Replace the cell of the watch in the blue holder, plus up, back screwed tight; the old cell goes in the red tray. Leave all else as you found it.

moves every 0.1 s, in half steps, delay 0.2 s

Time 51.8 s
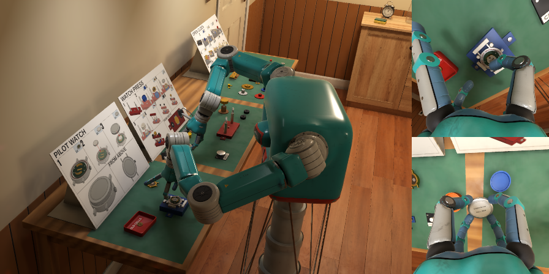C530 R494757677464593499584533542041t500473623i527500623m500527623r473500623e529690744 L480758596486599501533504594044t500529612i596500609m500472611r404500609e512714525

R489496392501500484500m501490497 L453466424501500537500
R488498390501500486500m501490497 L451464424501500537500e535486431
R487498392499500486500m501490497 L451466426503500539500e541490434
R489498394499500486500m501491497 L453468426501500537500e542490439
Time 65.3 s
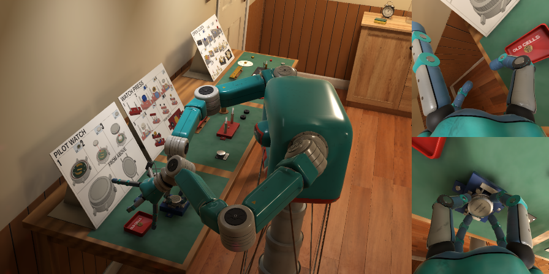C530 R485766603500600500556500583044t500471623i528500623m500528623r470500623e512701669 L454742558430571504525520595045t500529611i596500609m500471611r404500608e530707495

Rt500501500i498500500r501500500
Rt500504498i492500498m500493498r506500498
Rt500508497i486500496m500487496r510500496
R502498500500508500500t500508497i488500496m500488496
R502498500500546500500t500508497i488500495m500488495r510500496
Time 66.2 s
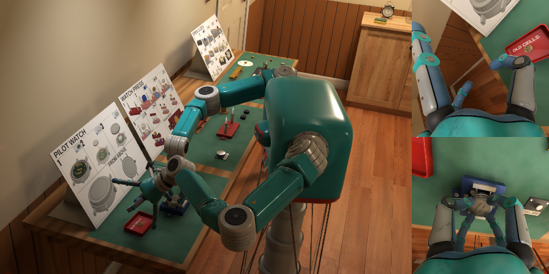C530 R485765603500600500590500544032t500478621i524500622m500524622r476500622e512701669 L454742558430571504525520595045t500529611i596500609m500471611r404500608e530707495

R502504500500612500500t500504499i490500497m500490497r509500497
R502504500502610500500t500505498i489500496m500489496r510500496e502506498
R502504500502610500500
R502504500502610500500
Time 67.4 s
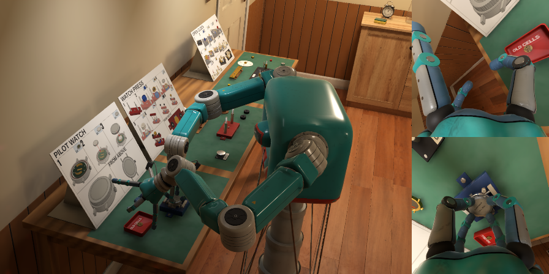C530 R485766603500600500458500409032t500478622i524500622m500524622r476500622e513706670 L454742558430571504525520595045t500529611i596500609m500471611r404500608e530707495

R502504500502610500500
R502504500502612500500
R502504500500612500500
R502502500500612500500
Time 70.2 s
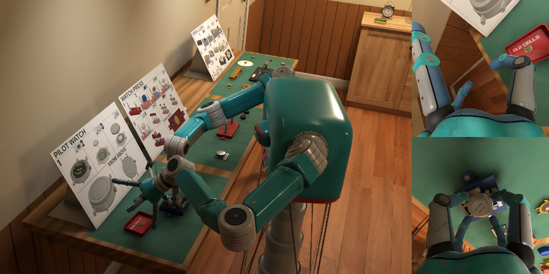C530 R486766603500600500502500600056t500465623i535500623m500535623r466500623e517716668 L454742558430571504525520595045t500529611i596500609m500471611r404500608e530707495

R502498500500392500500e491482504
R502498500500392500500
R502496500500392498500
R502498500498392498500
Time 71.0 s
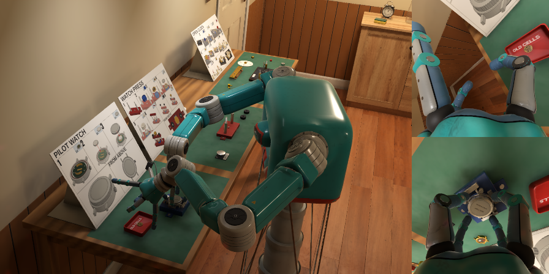C530 R486766603500600500400500497055t500466623i534500623m500534623r466500623e514709669 L454742558430571504525520595045t500529611i596500609m500471611r404500608e530707495

hold
hold
R502498500500500500500
hold
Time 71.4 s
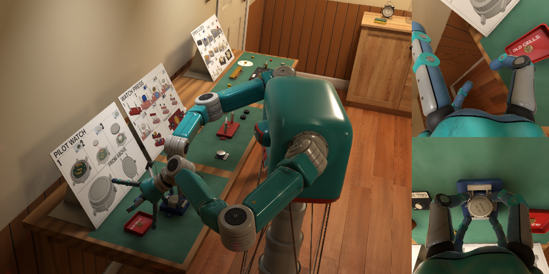C530 R485766603500600500409500459055t500466623i534500623m500534623r466500623e514708669 L454742558430571504525520595045t500529611i596500609m500471611r404500608e530707495

Rt500504500i496500500m500496500r503500500
Rt500508500i492500500m500492500r508500500
Rt500504499i494500499m500494499r505500499
Rt500502500i498500500m500498500r502500500
Rt500504500i495500500m500495500r504500500
Rt500504501i501500501m500501501r503500501
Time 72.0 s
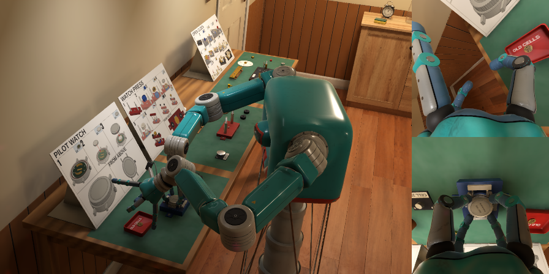C530 R485766603500600500409500460043t500473624i529500624m500529624r472500623e514708670 L454742558430571504525520595045t500529611i596500609m500471611r404500608e530707495

Rt500502500i501500500
Rt500502499i496500499m500496499r502500499
Rt500505498i490500497m500489496r507500497
Rt500509496i486500495m500485494r512500495
R502498498500508500500t500507498i490500497m500490497r509500497
R502500500500546500500t500505498i494500498m500495498r506500498
R502502500500586500500t500502499i493500498m500493498r506500498
R502502500500606500500t500503499i492500497m500492497r508500497
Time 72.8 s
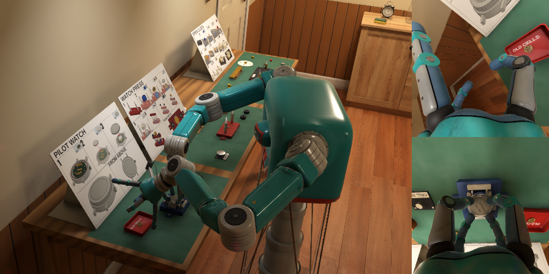C530 R485766603500600500406500466032t500478621i524500622m500523622r476500622e514708669 L454742558430571504525520595045t500529611i596500609m500471611r404500608e530707495

R502502500500610500500t500504499i490500497m500490497r509500497e504512501
R504502501502612500500t500505498i489500496m500489496r510500496
R504502501502612500500
R504502501500610500500
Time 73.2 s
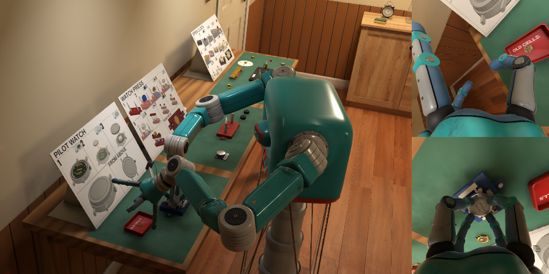C530 R485766603500600500409500541032t500478621i524500622m500523622r476500622e515711669 L454742558430571504525520595045t500529611i596500609m500471611r404500608e530707495

R502502500500610500500
R502502498500612500500e507514495
R502502498500604500500
R502502498500566500500
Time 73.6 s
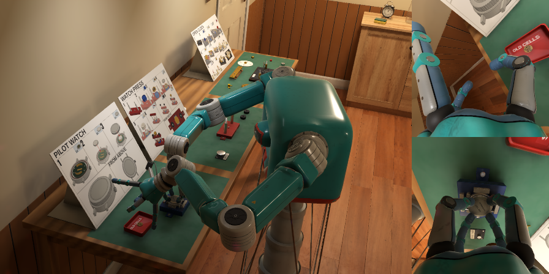C530 R485766603500600500467500594032t500478621i524500622m500523622r475500622e516714669 L454742558430571504525520595045t500529611i596500609m500471611r404500608e530707495

R504502499500526500500
hold
hold
Rt500504499i491500497m500490497r510500497
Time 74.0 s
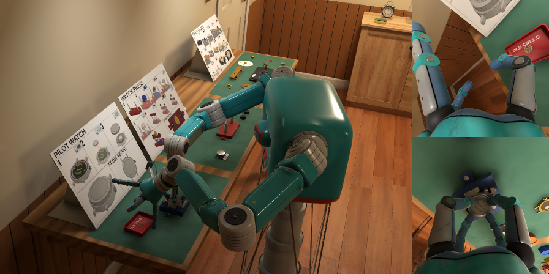C530 R485766603500600500506500600032t500477621i523500622m500523622r475500622e517716669 L454742558430571504525520595045t500529611i596500609m500471611r404500608e530707495

R502498498t500495501i501500500m500501500r501500500
R502492498t500477503i521500503m500520503r481500503
R504480499t500465502i535500502m500535502r467500502
R504460499t500468501i534500501m500534501r467500501
R502446502
R506442513499494508500t500493499i510500498m500510498
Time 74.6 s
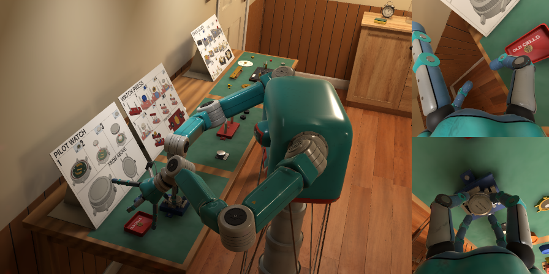C530 R486763603500600500506500600078t500453625i544500625m500544625r456500625e516714669 L454742558430571504525520595045t500529611i596500609m500471611r404500608e530707495

R510448524497488518500
R515460531494482523500
R516468533493478525500e490500565
R516474535493478525500e492500568
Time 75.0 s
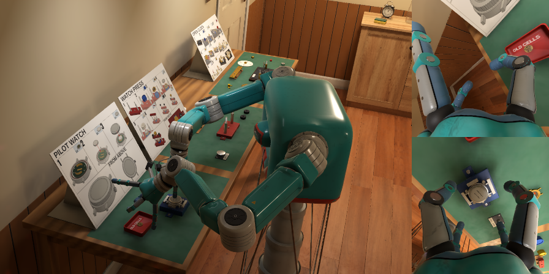C530 R487752606491600497500503600105t500441623i559500623m500559623r441500624e513713677 L454742558430571504525520595045t500529611i596500609m500471611r404500608e530707495

R515474537493480527500
R517476538493480527500
R517474538493478527500
R517476538493478527500
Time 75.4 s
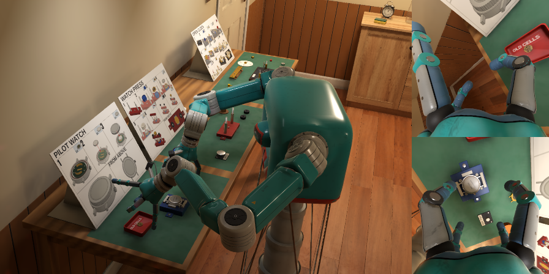C530 R489746614472595489483507598105t500441623i559500623m500559623r441500624e512713691 L454742558430571504525520595045t500529611i596500609m500471611r404500608e530707495

R517474538493478527500
R515476537493478525500
R515476537493478525500
R516476535493480525500
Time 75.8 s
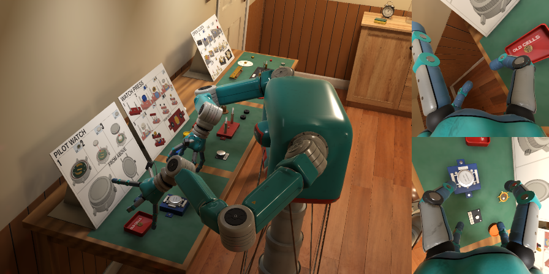C530 R492741622456587478465507594105t500441623i559500623m500559623r441500624e514713706 L454742558430571504525520595045t500529611i596500609m500471611r404500608e530707495

R516476533491482525500
R513482527494484519500e526518547
R509486520497488514500e523522531
R504492509499494508500
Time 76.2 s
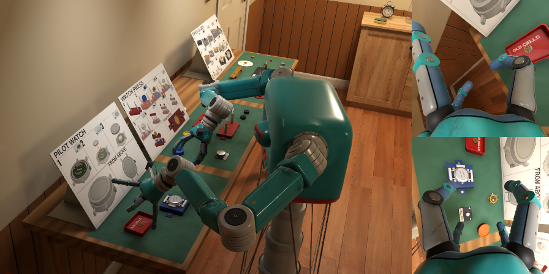C530 R495736629445576466451504587105t500441623i559500623m500559623r441500624e519715718 L454742558430571504525520595045t500529611i596500609m500471611r404500608e530707495

hold
hold
hold
R502496500
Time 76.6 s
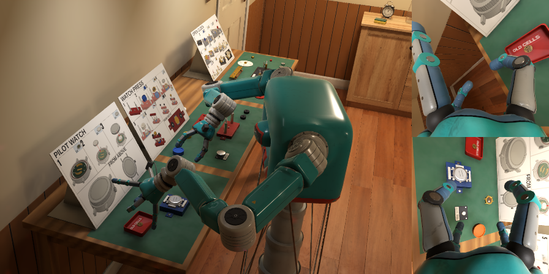C530 R496735631443573462447502585105t500441623i559500623m500559623r441500624e520716720 L454742558430571504525520595045t500529611i596500609m500471611r404500608e530707495

hold
hold
hold
hold
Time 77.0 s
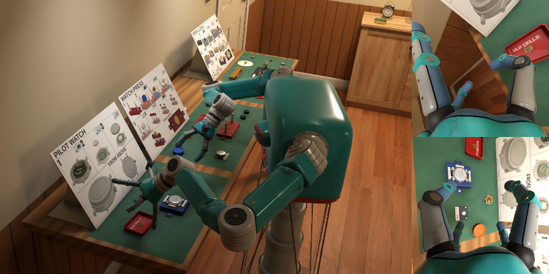C530 R496735631443573463447502585105t500441623i559500623m500559623r441500624e520716720 L454742558430571504525520595045t500529611i596500609m500471611r404500608e530707495

hold
hold
hold
hold
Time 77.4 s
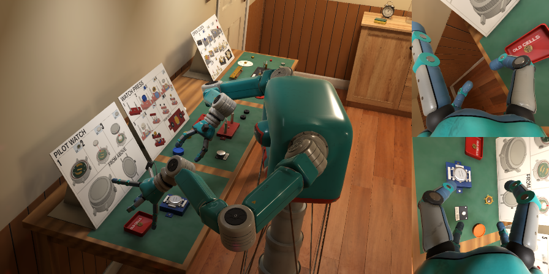C530 R496735631443573463447502585105t500441623i559500623m500559623r441500624e520716720 L454742558430571504525520595045t500529611i596500609m500471611r404500608e530707495

done
